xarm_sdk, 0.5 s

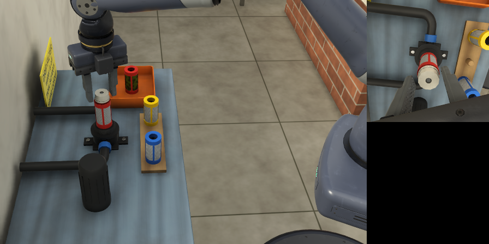R 659 165 968, 1 0 -100, -63 -78 -1, 42. Camera 213 832 1569, 27 -71 -65, -92 -39 4
arm.set_servo_cartesian([659.1, 164.6, 968.4, -179.7, -0.2, -38.7])
arm.set_gripper_position(326)

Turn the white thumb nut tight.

arm.set_servo_cartesian([659.0, 164.5, 968.4, -179.9, -0.2, -21.4])
arm.set_gripper_position(0)
